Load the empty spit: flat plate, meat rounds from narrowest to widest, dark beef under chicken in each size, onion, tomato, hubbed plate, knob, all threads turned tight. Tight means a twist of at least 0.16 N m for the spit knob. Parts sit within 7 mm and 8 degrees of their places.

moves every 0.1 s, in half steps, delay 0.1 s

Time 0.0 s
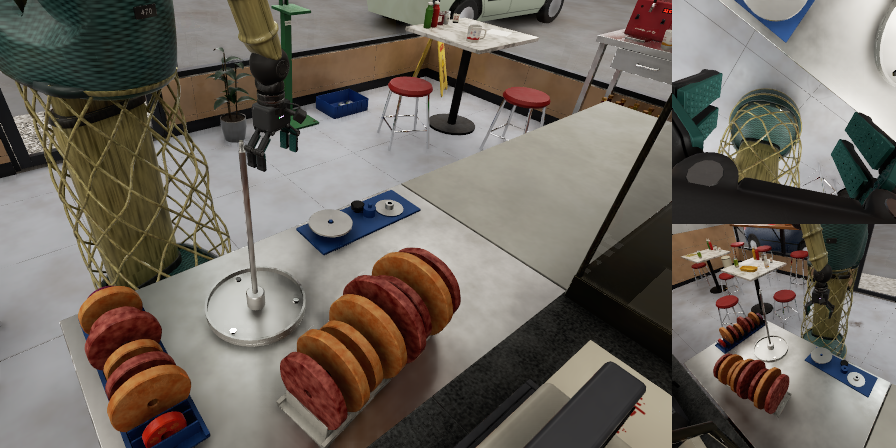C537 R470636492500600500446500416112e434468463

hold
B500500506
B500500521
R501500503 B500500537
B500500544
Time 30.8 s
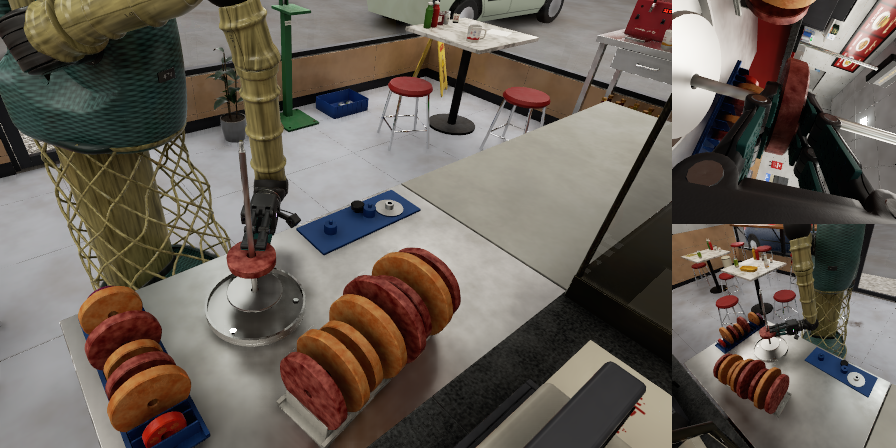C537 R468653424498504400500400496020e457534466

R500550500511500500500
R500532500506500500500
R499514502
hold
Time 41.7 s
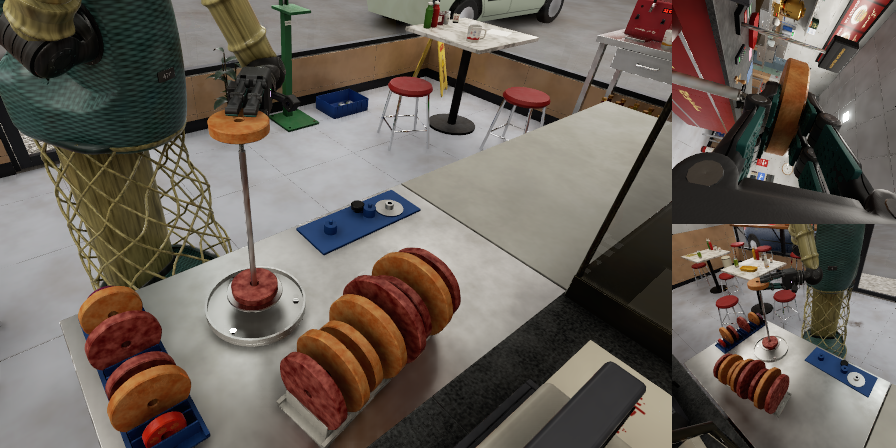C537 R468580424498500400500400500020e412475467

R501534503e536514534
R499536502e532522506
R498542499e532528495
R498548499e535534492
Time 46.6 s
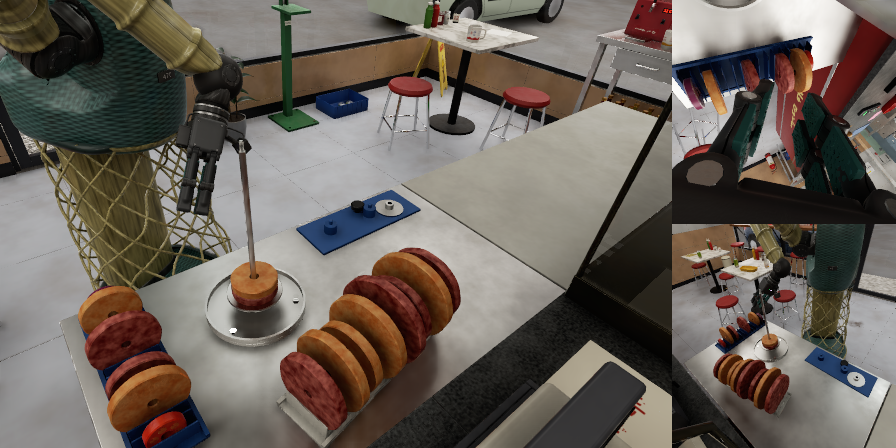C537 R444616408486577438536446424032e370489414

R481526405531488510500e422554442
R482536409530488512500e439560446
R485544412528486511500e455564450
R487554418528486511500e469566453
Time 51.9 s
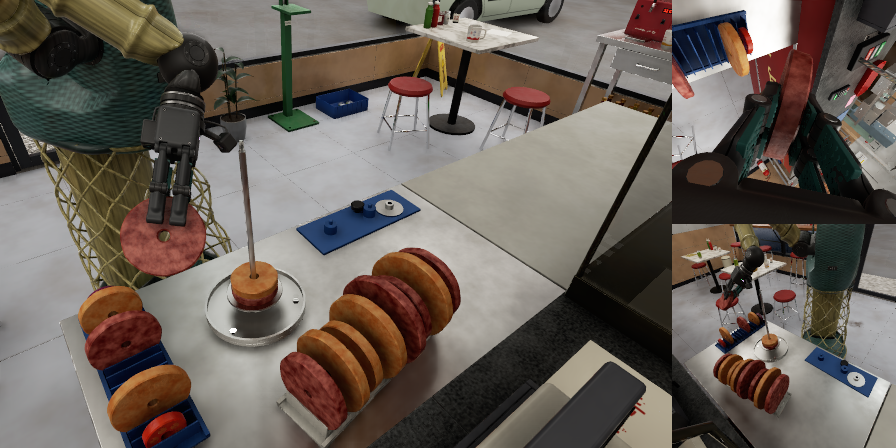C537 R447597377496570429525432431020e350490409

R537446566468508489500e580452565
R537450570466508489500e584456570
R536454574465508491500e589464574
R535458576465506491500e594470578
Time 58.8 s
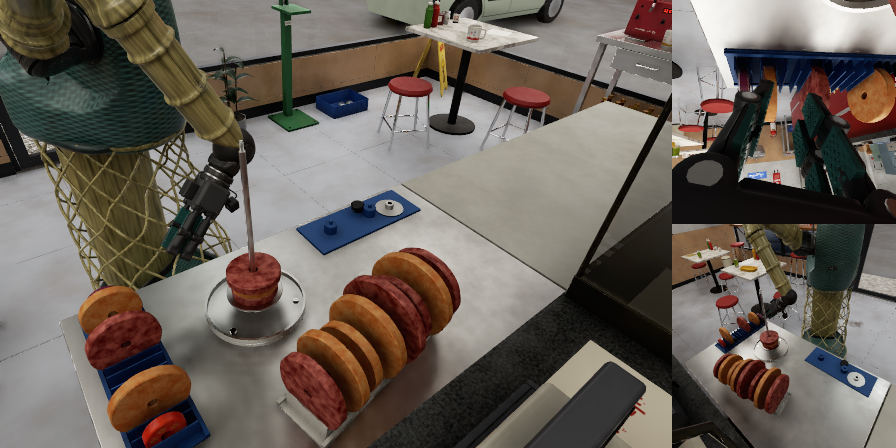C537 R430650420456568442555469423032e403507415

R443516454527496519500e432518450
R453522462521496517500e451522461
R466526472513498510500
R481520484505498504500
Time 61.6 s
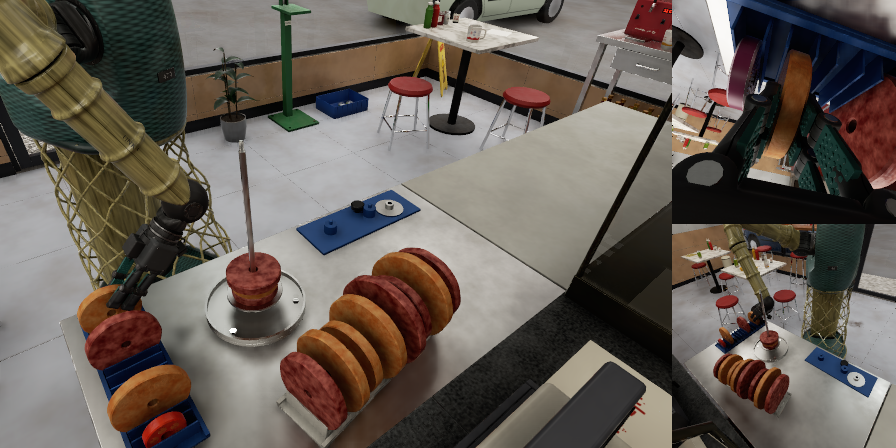C537 R405665399446573458561500421020e384519397

R508410501490502494500e453438520
R515406500481502488500e460432530
R521412495474502483500e473434537
R526418493471502480500e483440538
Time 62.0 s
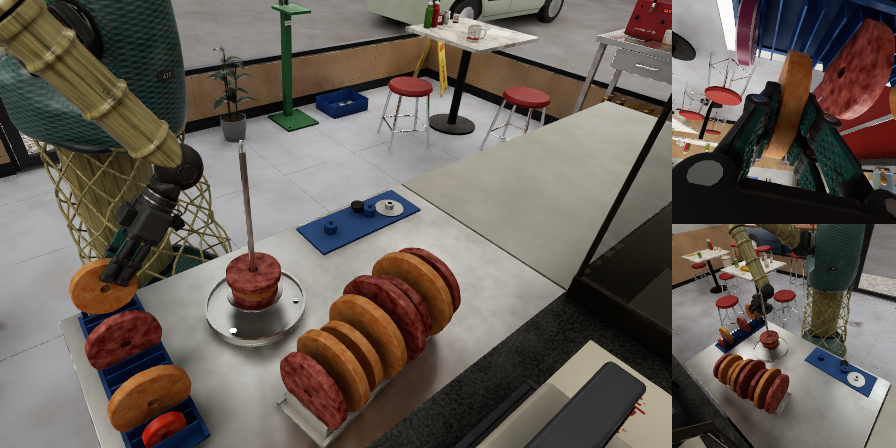C537 R407646399451573451560487421020e374506402

R529422496469502479500e491444539
R533424498469502479500e497450542
R537422497469502479500e500452543
R541418499469502479500e503452546
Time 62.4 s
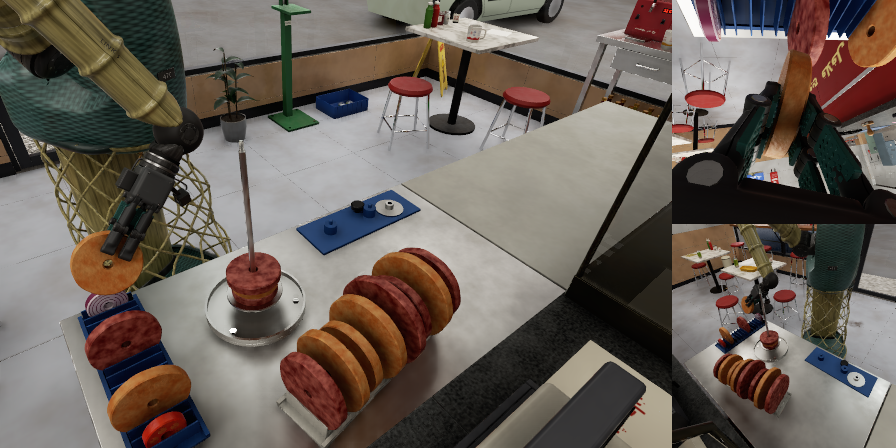C537 R414629398462567436554460426020e371493410

R545418500469500479500e507454548
R550418504469500479500e513456550
R553418508469500479500e518458552
R557420509469500479500e522462554
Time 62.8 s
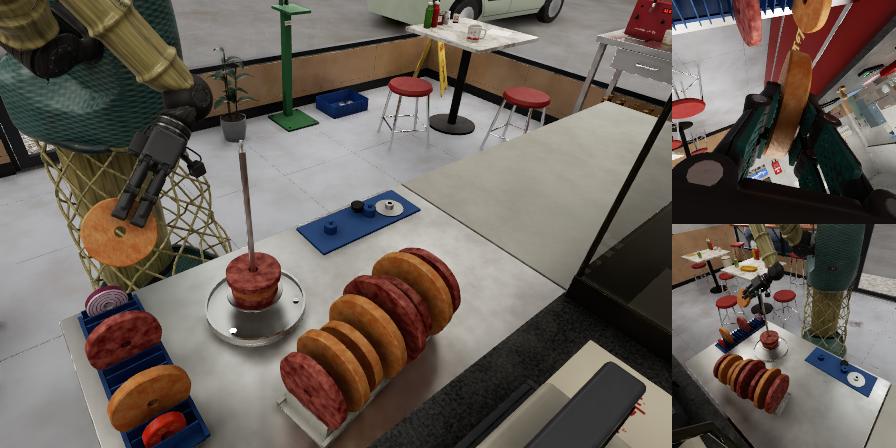C537 R424611398472556422545436437020e372483420

R558420512469500479500e526464555
R559422519469498479500e534468556
R561426524469498479500e539470558
R563430531469498479500e544476562
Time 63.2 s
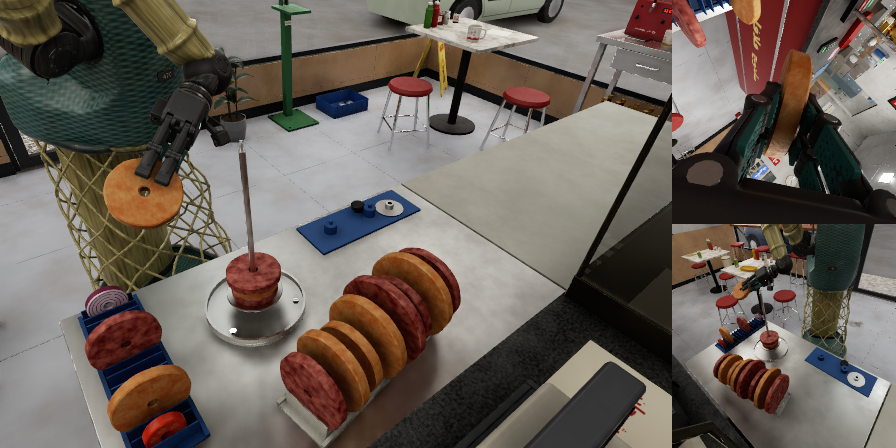C537 R437594401480541411533417455020e377475432

R565434536469496479500e550480565
R567440543469496479500e556484567
R564448551470496478500e562488567
R562460556470494478500e566496569
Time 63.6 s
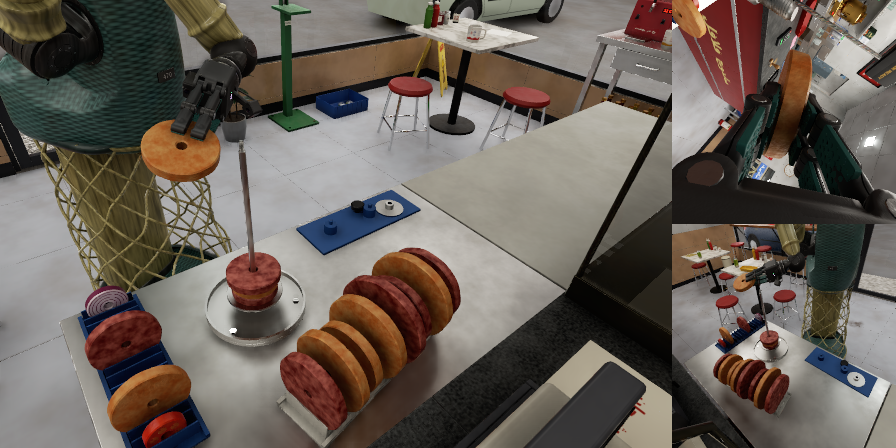C537 R451580410488523403519405475020e387470446

R560470562470492478500e570504568
R554490564474490479500e576512564
R550506560479490481500e578520558
R534522533487494489500e565518558
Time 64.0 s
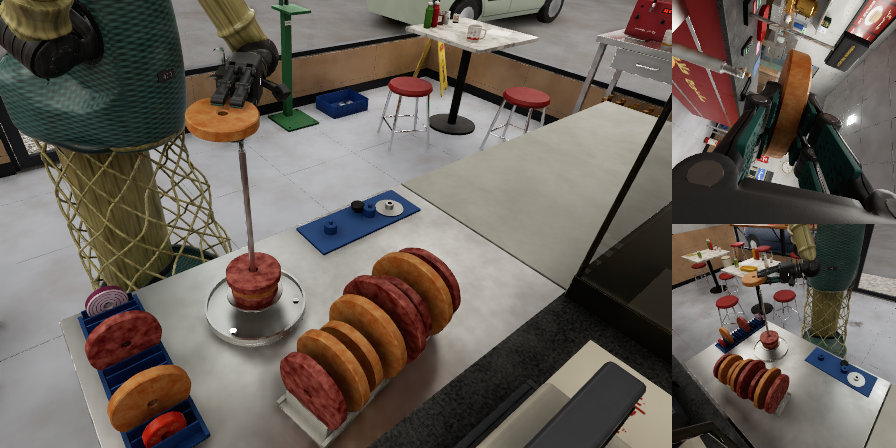C537 R463575422495506400505400494020e402471461

R516528504495498496500e548514553
R504518495e524506531
hold
hold
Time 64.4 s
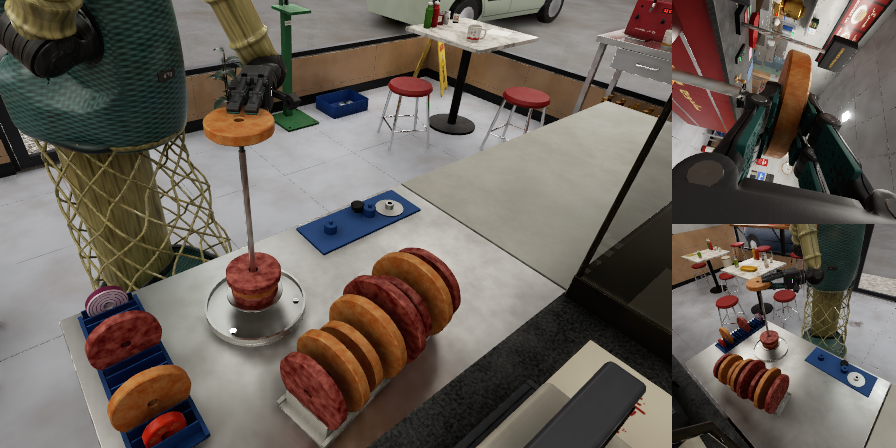C537 R468580426498500400500400500020e413474471

hold
R499512502
R500526500
R500536500497500501500
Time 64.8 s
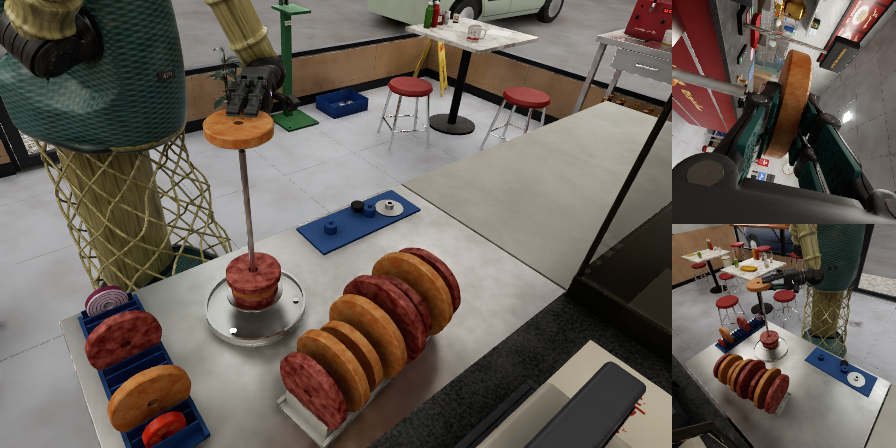C537 R468582426498501400500400499020e414474471

R500538500e531528493
R499542502e531530493
R498550499e543528523
R500570500e564540540
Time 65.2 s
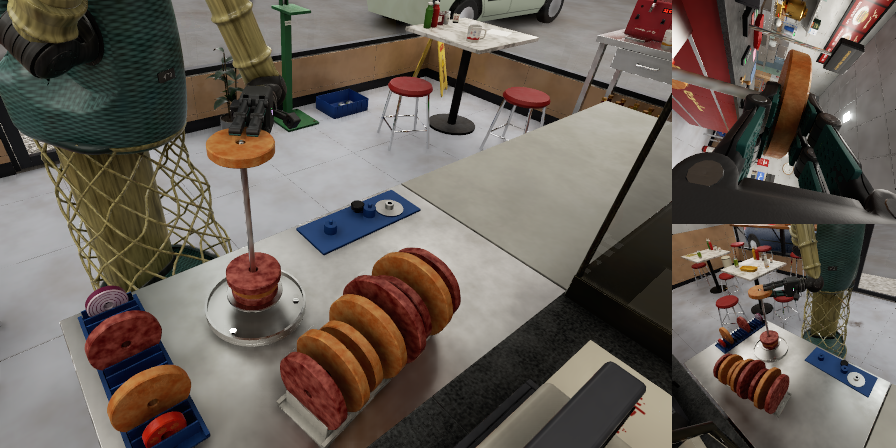C537 R468591426498500400500400500020e421480471

R501588503e574562520
R502602501e572578496
R499608497e570586486
R498606499e566590485
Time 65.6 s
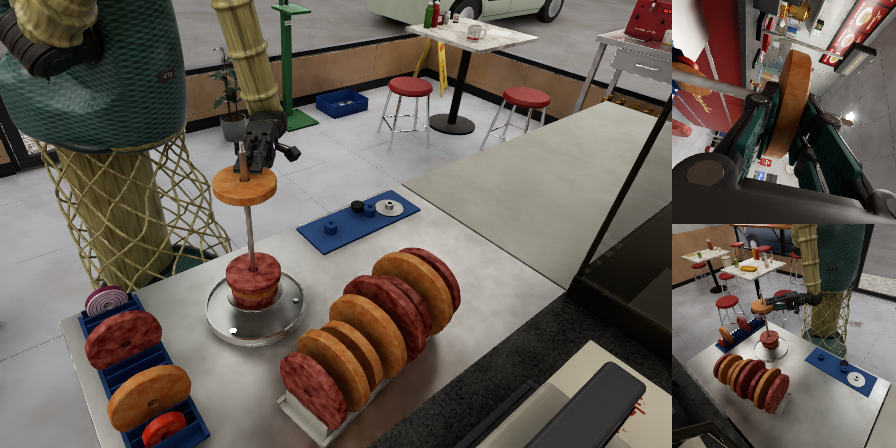C537 R468612426498500400500400500020e436493475

R499604504e560590485
R499606502507500498500e547586478
R500606500513500499500e535576471
R498596499517500500500e523562468
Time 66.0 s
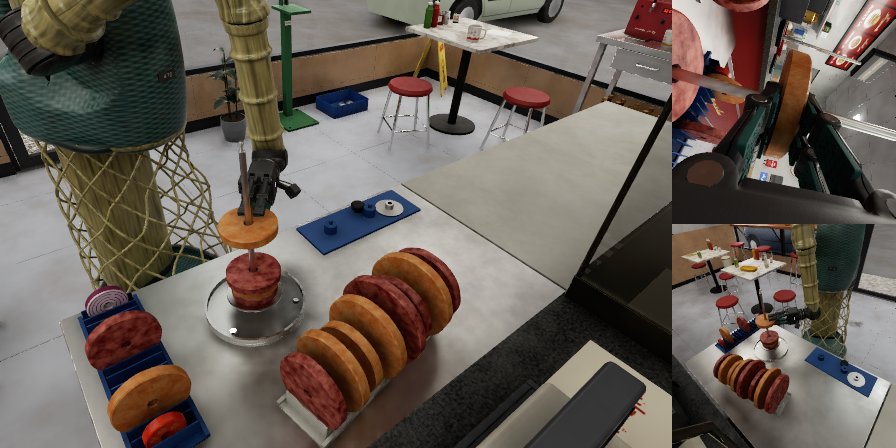C537 R468635426498503400500400497020e449514471

R497582501517500500500e514550469
R499558502513500501500e509536478
R500536500506498500500e507524488
R499518502
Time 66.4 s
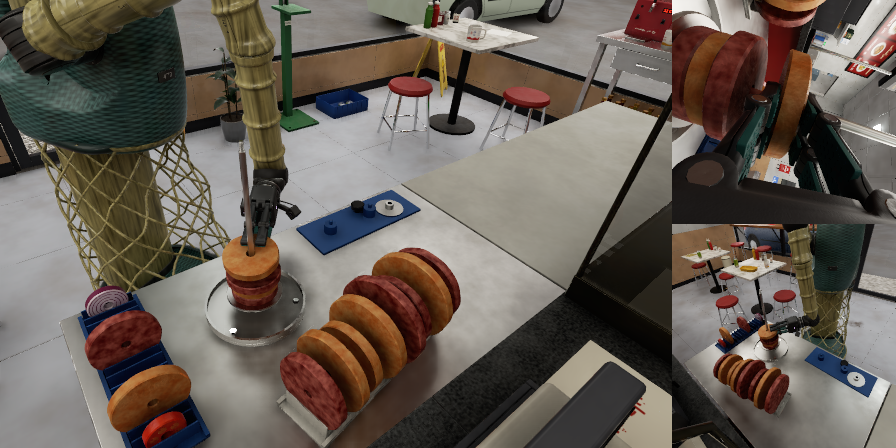C537 R468652425498513401500401487020e453526465

hold
hold
hold
R500498500500500500510
R500498500500500500506
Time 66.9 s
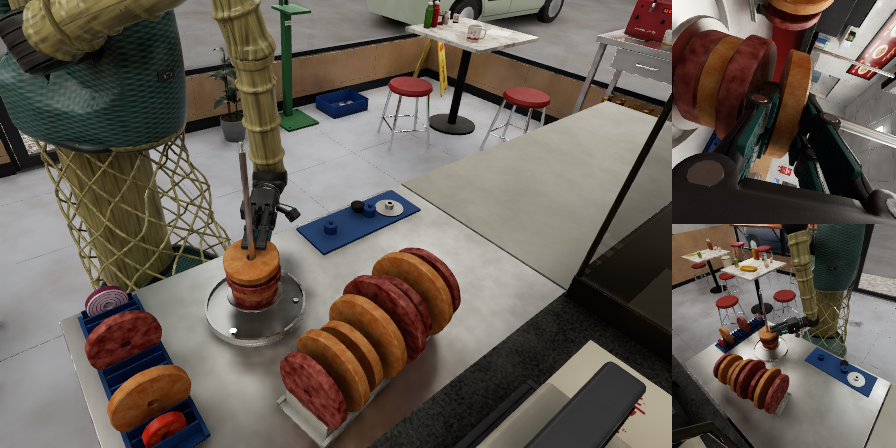C537 R468653426498514401500401486020e454527465

hold
hold
R499500504
R500498517
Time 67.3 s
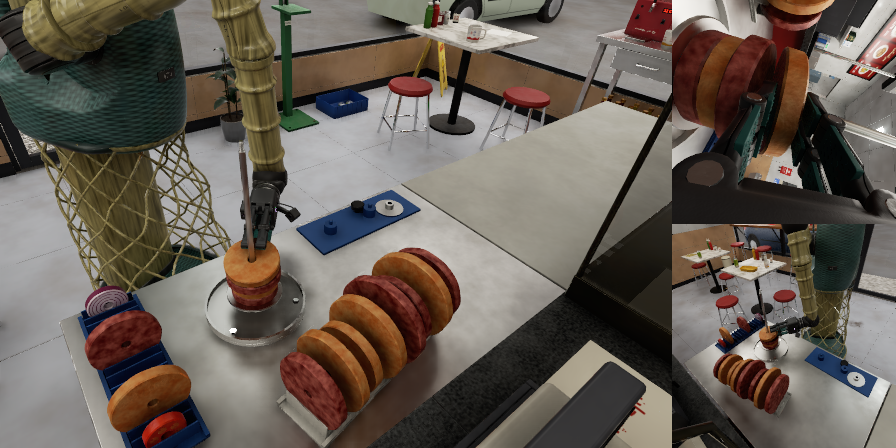C537 R468653426498514401500401486026e454527464

R501498535
R501498548
R499496553e507500520
R494482549507502505500
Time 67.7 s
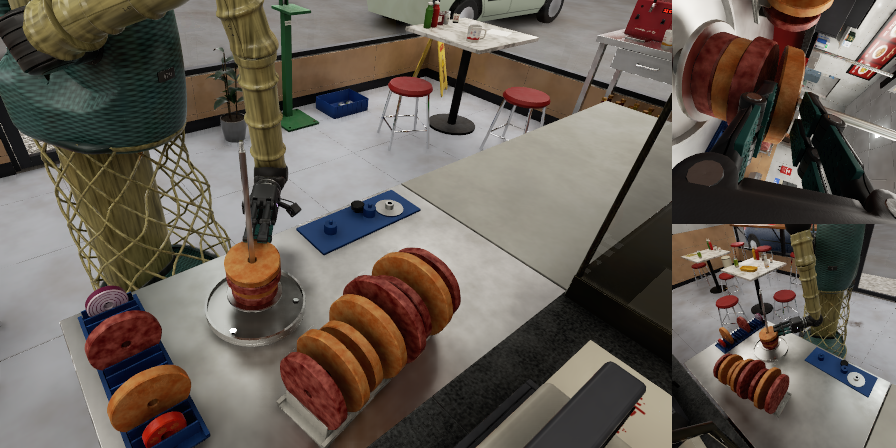C537 R468653432499514401500401486026e455527469

R485466537515502512500
R476460523523502518503
R470462510529502520500
R465464497531502521500e430428436
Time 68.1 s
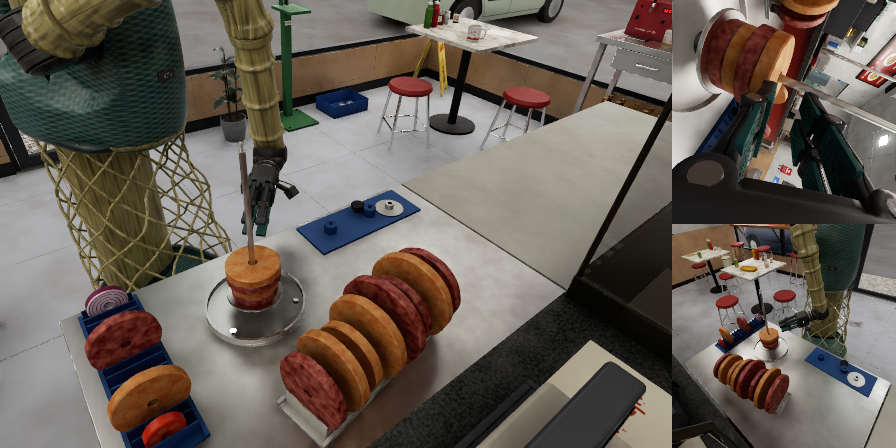C537 R466648440497521402506403479026e451518468

R459466488532500523500e421432426
R455466483532500521500e413434425
R453464477533500519500e404438422
R450466468533500519500e396448419
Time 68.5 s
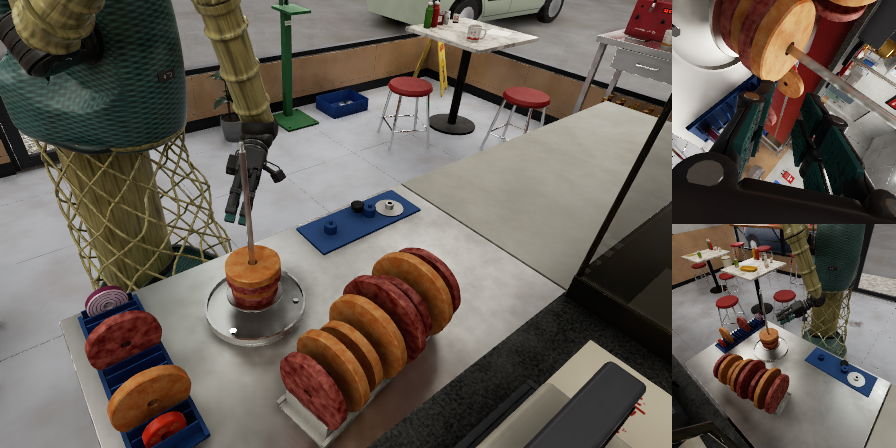C537 R458641439491542410522412457029e434503453

R447470460533500519503e389454416
R445474453533500519500e380464412
R448478447532498517500e375474414
R448482441532496517500e369486417
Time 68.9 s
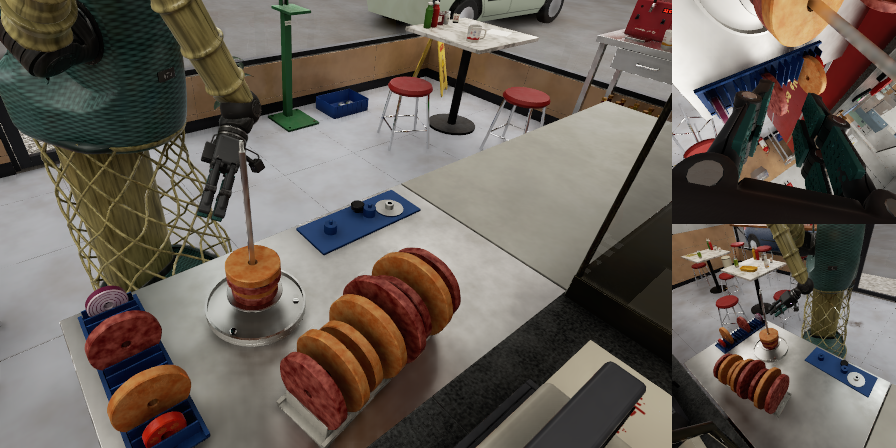C537 R446634432484562423534430437032e409492434

R451486438534496518500e369496419
R454494431535496516500e372508422
R458502426534494513500e379520429
R462510421534492513500e389532433
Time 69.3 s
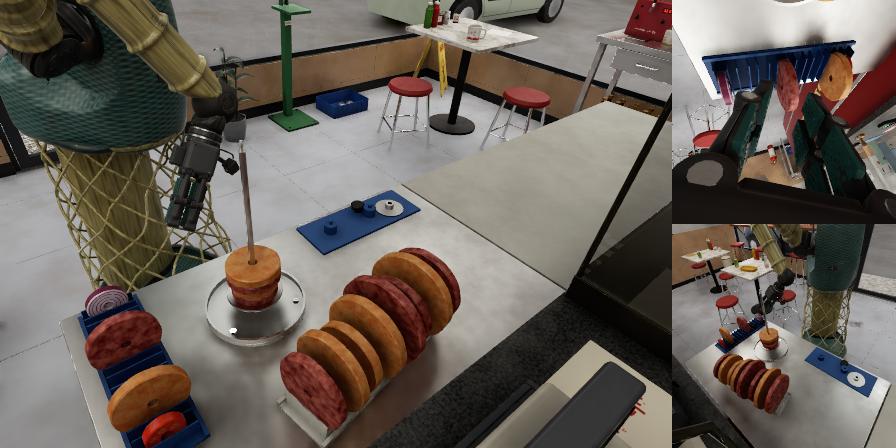C537 R435630418477577441543454423032e381491416

R469516421534490513500e402542438
R474524423532488512500e419550445
R478534425530486512500e436556449
R483546429526486510500e457558455
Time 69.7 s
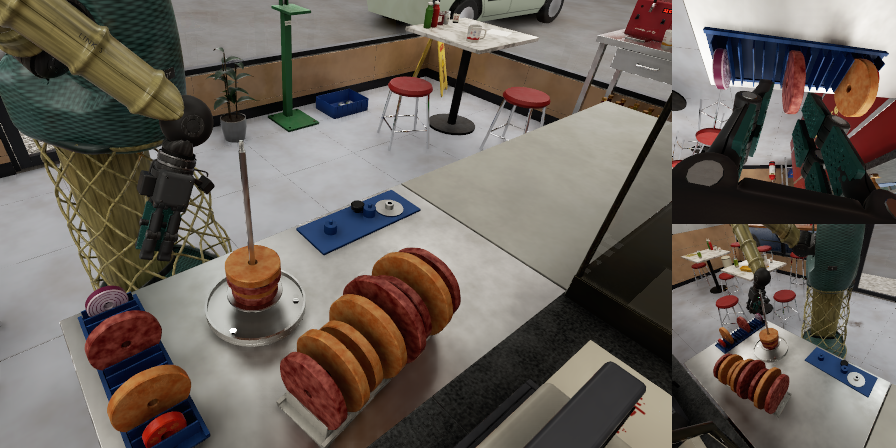C537 R427633401472588461552480417032e358500402

R484554436523488507500e474556462
R488550454514492503500e489542472
R491540475e502526484
R497520492e507512494
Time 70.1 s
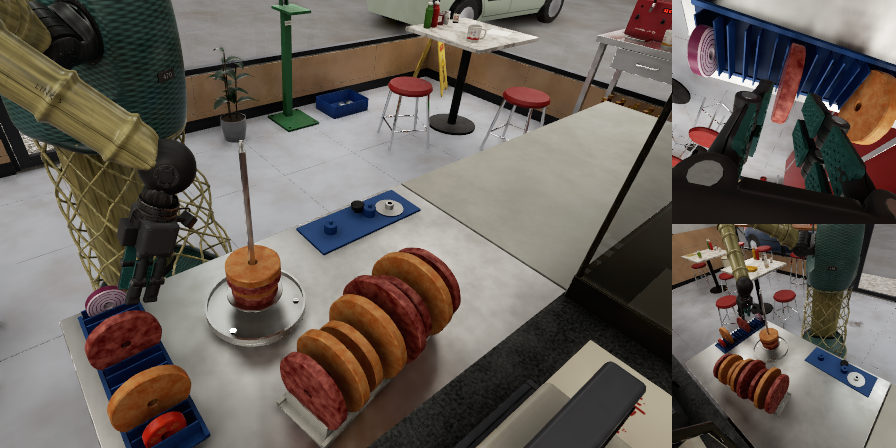C537 R423644385468592476560500420032e351512393

R500504500e503504499
hold
hold
R494514500
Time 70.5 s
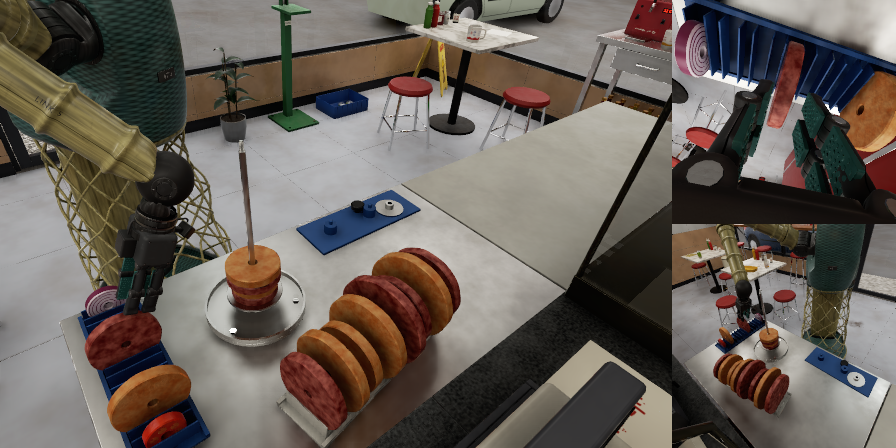C537 R422648383468592476561500421032e352514392

R489530496
R484544492e504524489
R481552488e506530485
R483548489e505528487
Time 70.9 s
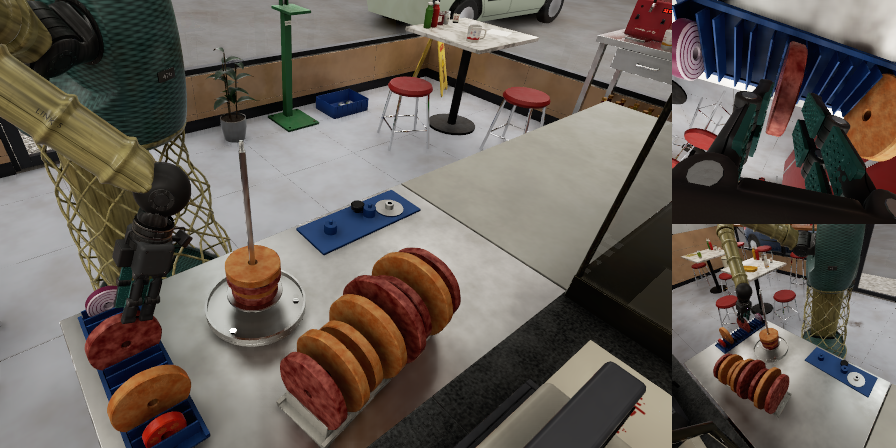C537 R420654382468592476561500421032e353516391

R488536493e506520491
R493518497e504514495
R498504499
hold
